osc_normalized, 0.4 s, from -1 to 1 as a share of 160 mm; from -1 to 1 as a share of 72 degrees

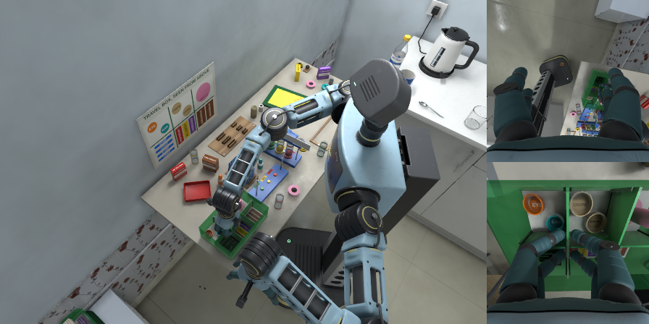R 439 149 59, -1 -2 -100, -50 -86 2, 7, tips 19 -12 131, 19 12 131, -19 11 131, -19 -12 131. L 322 400 319, 0 -1 -100, 94 -34 0, 112, tips 19 66 131, 19 -66 131, -19 -66 131, -19 66 131. Base. Camera 335 632 1190, 6 -57 -82, -99 -13 1

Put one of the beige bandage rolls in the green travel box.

[0.001, -0.003, 0.253, 0.000, 0.000, 0.000, 0.86, 0.000, -0.006, 0.000, 0.000, 0.006, 0.000, 0.000, 0.007, 0.000, 0.000, 0.000, 0.000, 0.000, 0.000, 0.000, 0.000, 0.000, 0.000, -1.00, 0.000, 0.000, 0.000, 0.000, 0.000, 0.000, 0.000, 0.000, 0.000, 0.000, 0.000, 0.000, 0.000, 0.000, 0.000]
